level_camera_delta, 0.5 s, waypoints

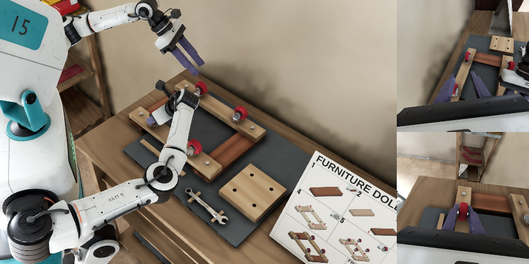R -149 999 1012, -47 75 47, 71 0 71, 28. L 4 850 1113, 63 75 -20, -31 0 -95, 48. Base. Camera 1076, 1 73 69, 100 -1 0

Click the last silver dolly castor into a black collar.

R501520499499500499490 L500500500 B500500500
